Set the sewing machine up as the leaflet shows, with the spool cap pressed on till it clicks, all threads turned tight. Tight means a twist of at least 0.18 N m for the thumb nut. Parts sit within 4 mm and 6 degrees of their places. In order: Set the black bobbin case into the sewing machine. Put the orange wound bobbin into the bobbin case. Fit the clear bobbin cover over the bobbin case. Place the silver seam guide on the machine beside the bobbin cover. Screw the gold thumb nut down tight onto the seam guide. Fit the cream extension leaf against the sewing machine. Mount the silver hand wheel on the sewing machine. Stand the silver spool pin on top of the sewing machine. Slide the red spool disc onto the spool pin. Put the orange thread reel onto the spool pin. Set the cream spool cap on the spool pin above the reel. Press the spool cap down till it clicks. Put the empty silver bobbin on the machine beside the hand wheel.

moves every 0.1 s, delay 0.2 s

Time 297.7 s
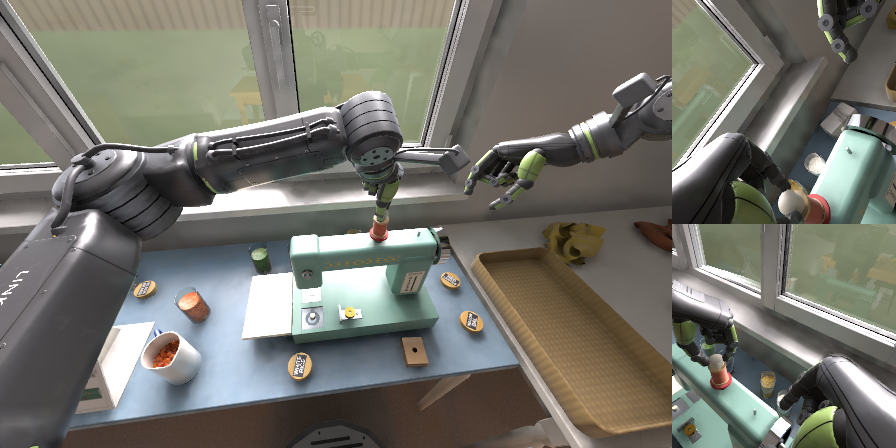C543 R567566338456586476456502590023t515521624i515574626m506543574r490540566l479539560e628553263 L523577341500600500459500409009t515470624i515436625m507456565r490460557l478459552e437541306

Lm500499499r499499499l500499499
hold
hold
L498498499r500498499
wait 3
Lt501487496i502513496r500500501
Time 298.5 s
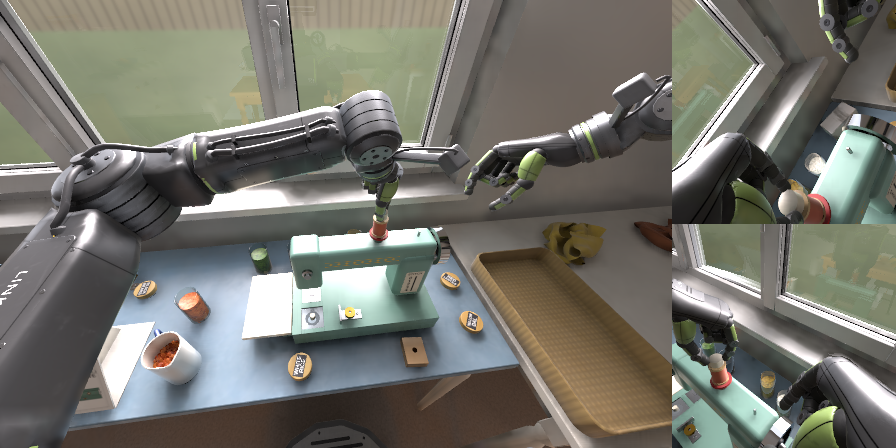C543 R567566338456586476456502590023t515521624i515574626m506543574r490540566l479539560e628553263 L523577341500600500459500409010t515470624i515436625m507455563r490457556l478458551e437541306

Lt501485495i502515495
L499499499t502484495i503516495
hold
Lr500500499
hold
hold
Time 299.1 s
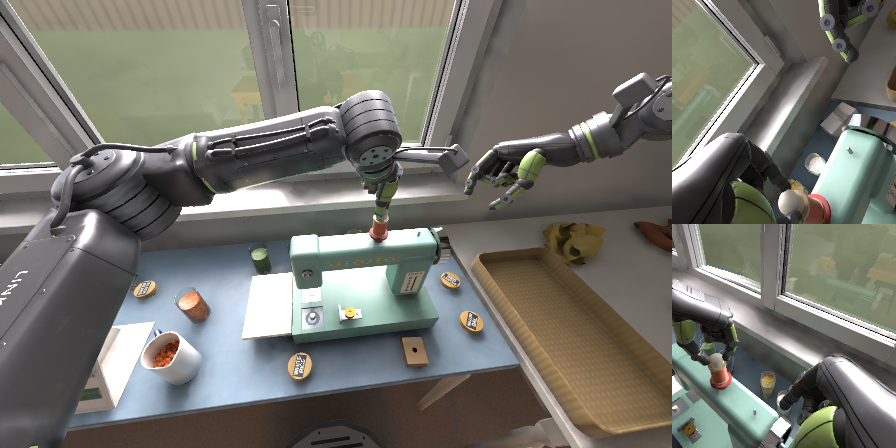C543 R567566338456586476456502590023t515521624i515574626m506543574r490540566l479539560e628553263 L523577341500600500459500409009t515469624i516436625m507455563r490457556l478458551e437541306

L499497498
L499495498
hold
hold
hold
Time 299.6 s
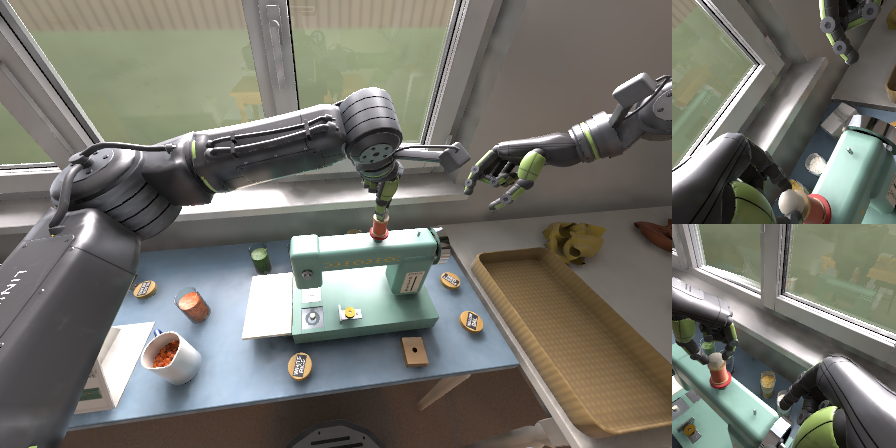C543 R567566338456586476456502590023t515521624i515574626m506543574r490540566l479539560e628553263 L523576341500600500459500409009t515469624i516436625m507455563r490457556l478458551e437541306

L499501499
L499502499
L499501499
L499500499
hold
hold
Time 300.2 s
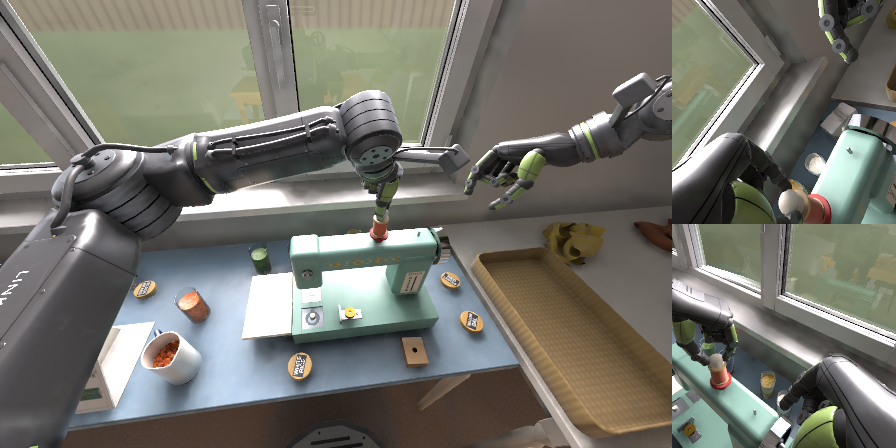C543 R567566338456586476456502590023t515521624i515574626m506543574r490540566l479539560e628553263 L523577341500600500459500409009t515469624i516436625m507455563r490457556l478458551e437541306

Lt502488497i501512497
Lt500496499i500504499
Lt500501500i500499500
Lt500503500i501497500
hold
